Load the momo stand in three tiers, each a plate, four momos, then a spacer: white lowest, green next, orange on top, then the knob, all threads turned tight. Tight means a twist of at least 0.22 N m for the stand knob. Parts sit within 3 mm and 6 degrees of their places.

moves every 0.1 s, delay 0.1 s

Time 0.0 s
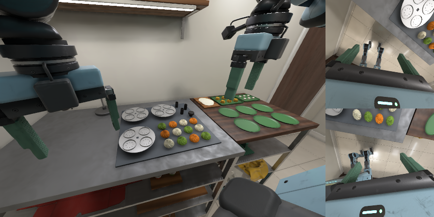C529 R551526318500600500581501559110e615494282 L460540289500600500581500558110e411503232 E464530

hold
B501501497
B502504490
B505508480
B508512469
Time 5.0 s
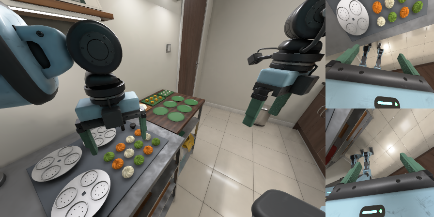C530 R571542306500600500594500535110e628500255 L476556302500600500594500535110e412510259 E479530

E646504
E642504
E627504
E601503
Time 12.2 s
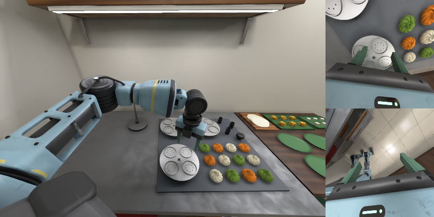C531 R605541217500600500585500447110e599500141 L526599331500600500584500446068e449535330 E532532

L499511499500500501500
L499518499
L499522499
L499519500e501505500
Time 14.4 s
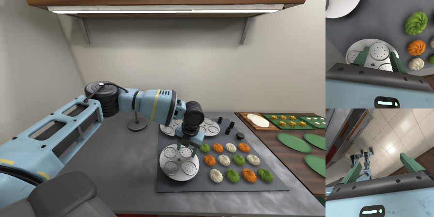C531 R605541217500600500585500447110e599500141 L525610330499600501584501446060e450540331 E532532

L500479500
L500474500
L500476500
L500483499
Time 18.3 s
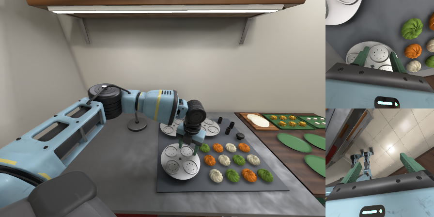C531 R605541217500600500585500447110e599500141 L527610333500600500584500445060e452542331 E532532

L500485500e500489499
L500481500
L500479499
L500481499
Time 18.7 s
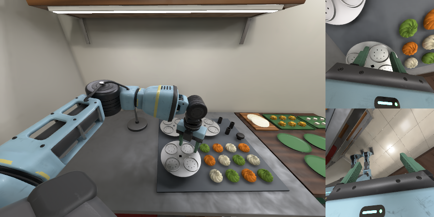C531 R605541217500600500585500447110e599500141 L528604333500600501584500445060e451538330 E532532

L500484500
L500491500
L500497500
hold
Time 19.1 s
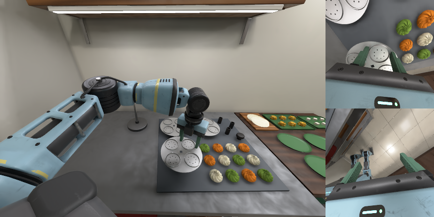C531 R605541217500600500585500447110e599500141 L528598333500600500584500445060e451536330 E532532

hold
B501500499
B505497491
B512491476
B520484459
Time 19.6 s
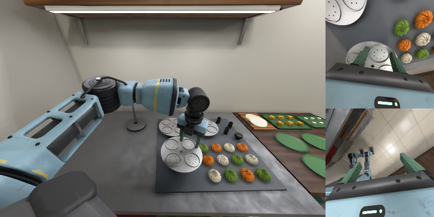C531 R606540217500600500585500447110e600500142 L528597333500600500584500445060e450536330 E532532

B528478446
B532474437
B534473433
B533474434
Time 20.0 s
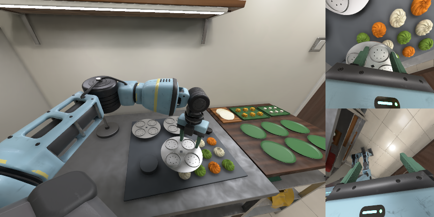C531 R605541217500600500585500447110e598500143 L528598333500600500584500445060e445535328 E532532

B530476439
B525480450
B517486465
B509493482
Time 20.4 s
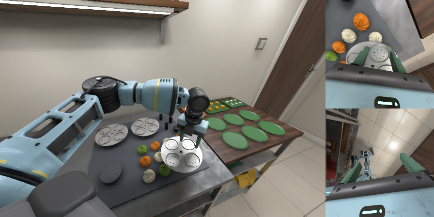C531 R605541217499600500585501447110e598500142 L527598333499600500584501445060e447535329 E532532

hold
hold
hold
hold
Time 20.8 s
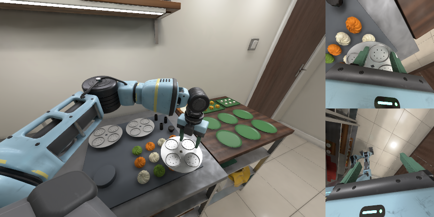C531 R606541217500600500585500447110e599500141 L528598333500600500584500445060e451536330 E532532

hold
hold
hold
L492498501
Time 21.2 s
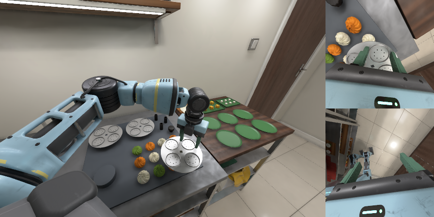C531 R605541217500600500585500447110e599500141 L528598333500600500584500445060e451536330 E532532

L483495501500499500500
L469491503500497500500
L458489504499496500500
L451488505499496501500e452493498
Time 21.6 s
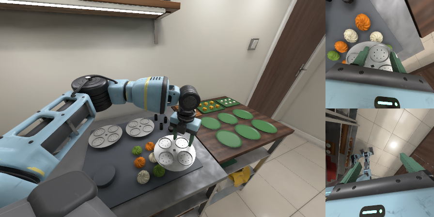C531 R605541217499600500585501447110e599500141 L518595334500600501585500448060e443535331 E532532

L449488505500496501500
L449487504500496501500
L449487504499495501500
L449487505499495501500
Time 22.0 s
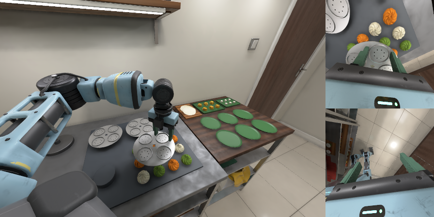C531 R605541217499600500585501447110e599500141 L496590336500600501588500453060e422533329 E532532

L449487505500496500500e453502484
L448487505500496500500e452502480
L449488504499496501500e456505479
L449488504499496501500e459507477
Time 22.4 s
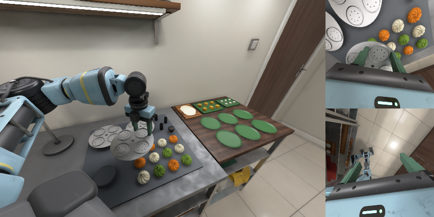C531 R606541217499600500585501447110e599500141 L474585338500600500591500459060e401534322 E532532

L449486505500495501500
L449487505499495501500
L449487505499496501500
L449488504500496500500
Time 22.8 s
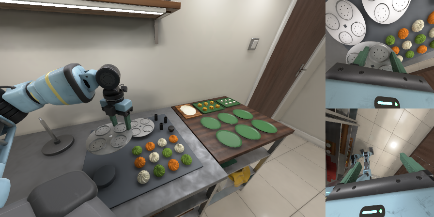C531 R605541217500600500585501447110e599500141 L452579340500600500594500465060e384538312 E532532

L449487504500495500500
L449487505499495501500
L449487505499496501500
L449487505500496501500
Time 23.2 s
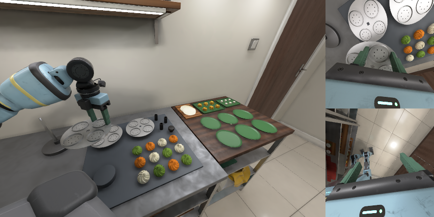C531 R605541217500600500585501447110e599500141 L429574342500600499596500471060e372544301 E532532

L451488504500496501500
L462490503500496500500
Re500500499 L474493503e493497489
L480494503500498501500e496493490
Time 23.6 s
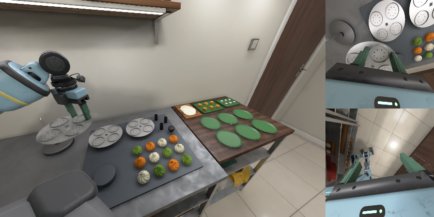C531 R605541217500600500585500447110e599500141 L411569344501600500597499477060e366548292 E532532

L480494502e496493491
Re499499500 L480494502500498500500e495494491
L482495502e496494491
L485496501499499500500
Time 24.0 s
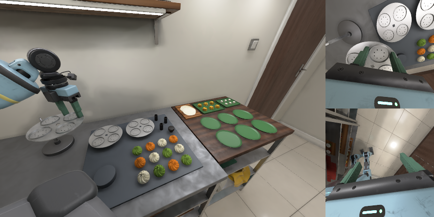C531 R606541217500600500585500447110e599499141 L402567345500600500598500479060e364546288 E532532

L493497501
hold
hold
hold
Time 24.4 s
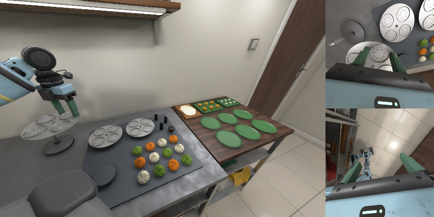C531 R605541217500600500585500447110e599499141 L399566345500600499598500480060e363545286 E532532

L494500503
L487501506
L476502511
L466503516
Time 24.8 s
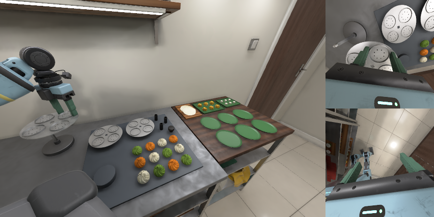C531 R605541217500600500585500447110e599499141 L396567347500600499598500480060e363545286 E532532

L460503520
L458503521
L459503520501499501500
L462503518
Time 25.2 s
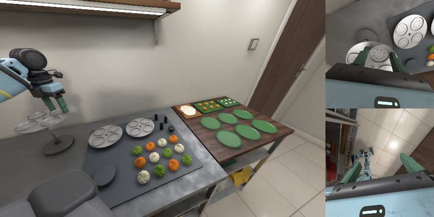C531 R606541217500600500585500447110e599499141 L378568355500600499598500480060e363544287 E532532

L472502514
L482501509500500500500
L492501504
L498500501
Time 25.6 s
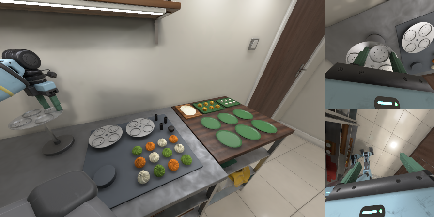C531 R606541217500600500585500447110e599499141 L367569361500600500598500481060e365544290 E532532

hold
hold
L500502500
L500505500
L500508500
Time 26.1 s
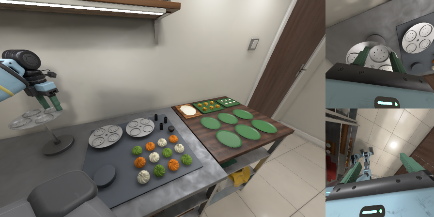C531 R605541217500600500585500447110e599499141 L367570361500600500598500480060e365544290 E532532

L500510500
L500511500
L500511500
L500510500
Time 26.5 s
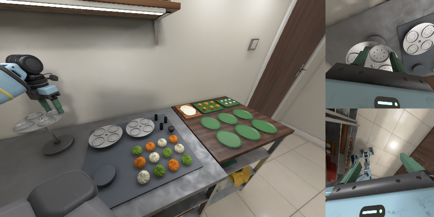C531 R606541217500600500585500447110e599499141 L367574361500600500598500480060e364544288 E532532

L500512500
L500519500
L500527500
L500533500e497504495
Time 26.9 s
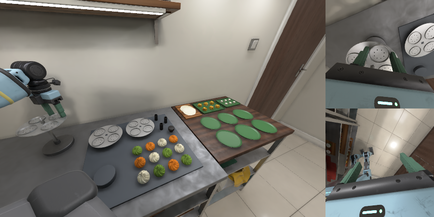C531 R605541217500600500585500447110e599499141 L367581361500600500598500480060e363544286 E532532

L500535500
L500534500
L500534500
L500531501
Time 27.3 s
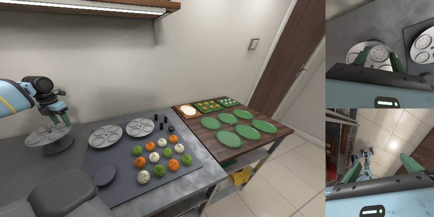C531 R605541217500600500585500447110e599499141 L367595361500600500598500480060e362545284 E532532

L499525501
L500517500
L500509501
L500503500
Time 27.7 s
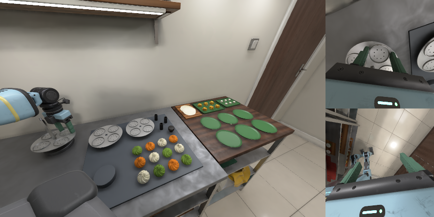C531 R605541217500600500585500447110e599499141 L367607361500600499598500480060e362545285 E532532

hold
hold
L500501500500501500500
L501501500500501500510
L500500500500501500508
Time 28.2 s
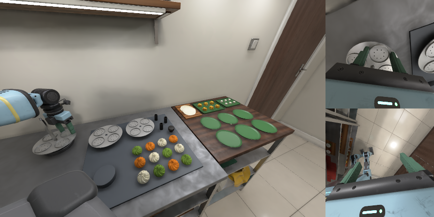C531 R605541217500600500585500447110e599499141 L367607361500600499598500480060e362545285 E532532

L500500500
hold
hold
hold
E508500
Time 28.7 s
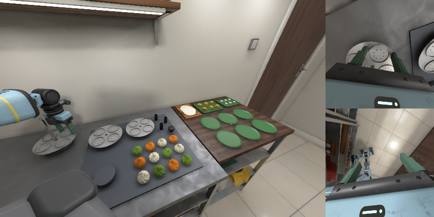C531 R605541217500600500585500447110e599499141 L367607361500600499598500479068e362545285 E532532

E529500
E554500
E567500
E558500
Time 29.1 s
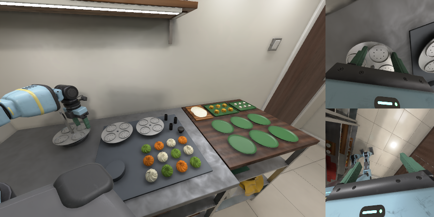C531 R603541202500600500577500436110e586499128 L387607378500600499594500466068e371545303 E539532

hold
hold
hold
hold
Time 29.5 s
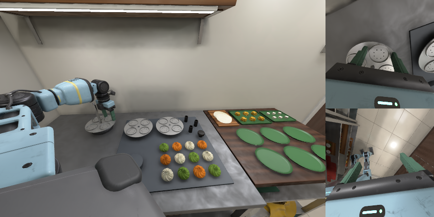C531 R598541186500600500566500425110e569499115 L412607393500600499587500451068e385545322 E549532

hold
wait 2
L501493499
L504486498500500500488
L516487493
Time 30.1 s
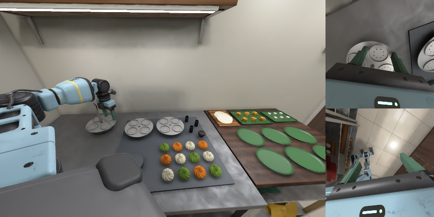C531 R598541186500600500566500425110e569499115 L413605393500600500587500451068e385545322 E549532

L529493487
L539497481500501500500
L546499479
L549500478500501500500
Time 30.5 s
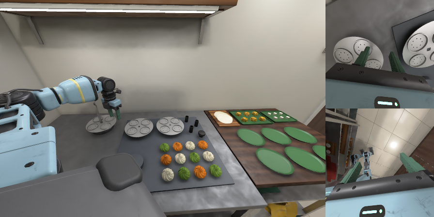C531 R598541186500600500566500425110e569499115 L426603387500600500587500450056e385544322 E549532

L549501477
L549501477500501500500
L549500477
L549500478499501500500
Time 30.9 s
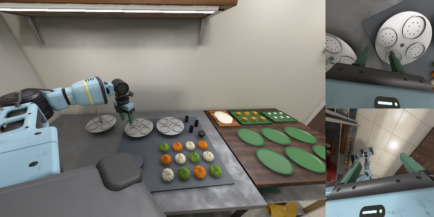C531 R598541186500600500566500424110e569499115 L448603377499600500586501449056e389545326 E549532

L549500478
L549501477500501500500
L549501477
L549501477500501500500e529505520
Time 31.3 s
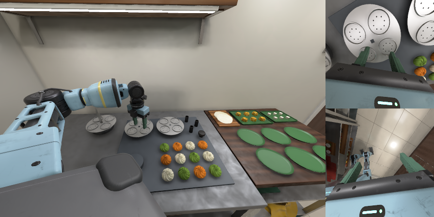C531 R598541186500600500566500424110e569499115 L469603367499600500585501448056e398548334 E549532

L549500477e533504519
L549499478500501499500e536504518
L549501477e539505517
L549501477500501500500e544503516
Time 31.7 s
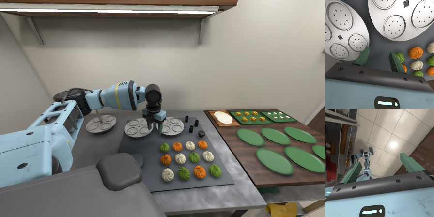C531 R598541186500600500566500424110e569499115 L490603357500600500585501447056e413551342 E549532

L549500477
L549500477500501500500
L549500478
L549501477500501499500
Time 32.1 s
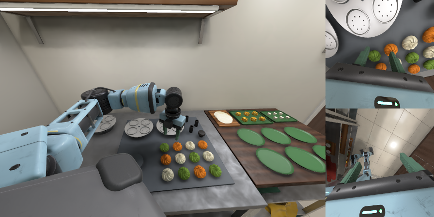C531 R598540186500600500566500425110e569499115 L512603347499600500584501446056e433552348 E549532

L549501477500501499500
L548500477500501500500
L548500478500501500500e550499495
L548500478e548497492
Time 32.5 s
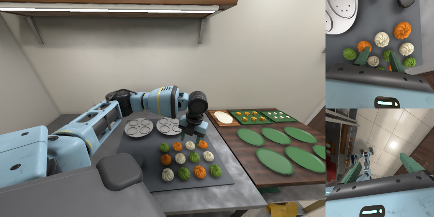C531 R598540186500600500566500424110e569499115 L533603337499600500583501445056e455554349 E549532

L544500479500501499500
L534500484
L521500490
L510500495
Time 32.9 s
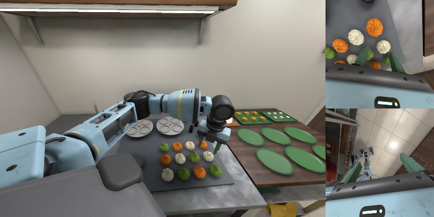C531 R598541186500600500566500424110e569499115 L550604329499600500583501444056e473554345 E549532

hold
hold
hold
hold
L500506500
